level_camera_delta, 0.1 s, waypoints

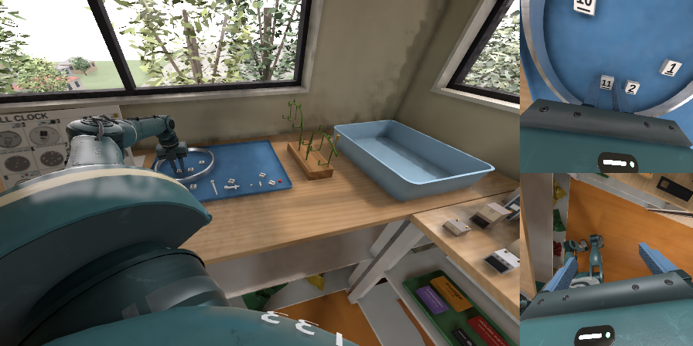R 447 86 -81, 0 100 0, 71 0 -71, 110. L -353 470 624, 0 100 0, 98 0 20, 21. Base. Head 45 38. Camera 490, 0 62 79, 100 0 0

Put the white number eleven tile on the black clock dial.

R500500500 L500494500500500500489 B500500500
